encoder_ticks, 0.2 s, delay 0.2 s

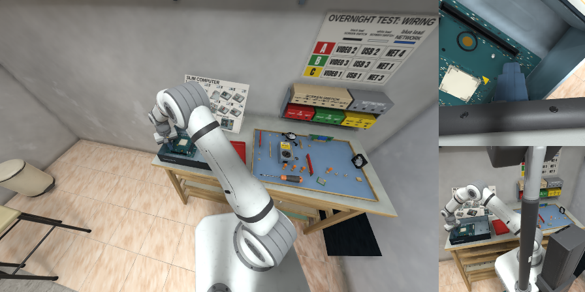R joints -35 48 84 0 49 -165, 571 353 883, 0 -1 -100, -34 94 0, 0. Torso joints 505. Base. Camera -1 140 1536, 64 -8 -76, -12 -99 0
1653,2589,3001,2045,2606,170,0,505,0,0,2048

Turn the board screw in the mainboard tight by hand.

1654,2592,3002,2049,2600,730,0,505,0,0,2048
